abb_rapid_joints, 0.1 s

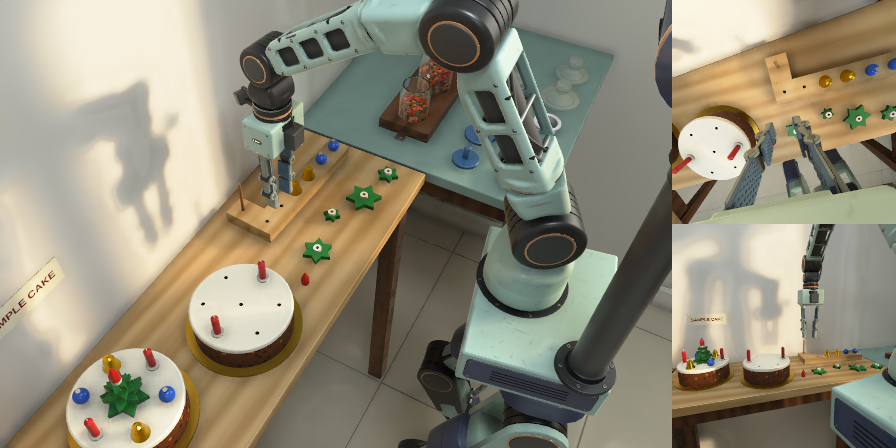R joints -16 22 -29 107 13 55 -5, 482 -55 153, 0 1 -100, -23 -97 -1, 32. Torso joints 391. Camera 130 708 1018, 20 -63 -75, -95 -31 1
MoveAbsJ [-16.1,21.8,-28.5,106.8,13.4,54.5,-5.5], vmax, fine, tool0;
g_MoveTo 32.3;
Set_torso [390.6];

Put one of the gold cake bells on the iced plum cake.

MoveAbsJ [-10.1,26.0,-29.2,104.8,16.1,52.9,-13.3], vmax, fine, tool0;
